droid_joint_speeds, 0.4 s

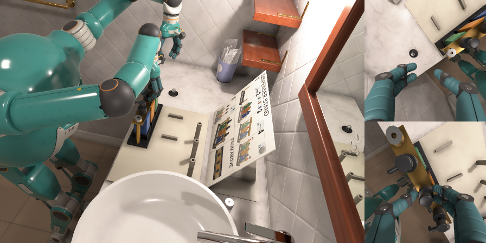R joints 128 22 -70 88 -75 95 -61, 385 125 162, 0 0 -100, 92 -40 0, 28, tips 0 -23 145, 12 22 146, -12 22 147. L joints 134 97 -86 113 -64 100 -84, 413 321 226, 1 -1 -100, -64 -77 0, 34, tips 0 26 145, 12 -25 147, -12 -25 146. Torso joints 412. Base. Camera 583 -647 773, -5 73 -68, 98 18 12

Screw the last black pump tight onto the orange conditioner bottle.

[-0.01, 0.00, -0.01, 0.01, -0.01, -0.01, -0.02, 0.90, 0.000, 0.028, -0.010, 0.000, -0.019, -0.007, 0.000, -0.023, -0.007, 0.00, 0.00, 0.00, 0.00, 0.00, 0.00, 0.00, 0.73, 0.000, 0.000, 0.000, 0.000, 0.000, 0.000, 0.000, 0.000, 0.000, 0.000, 0.000, 0.000, 0.000]
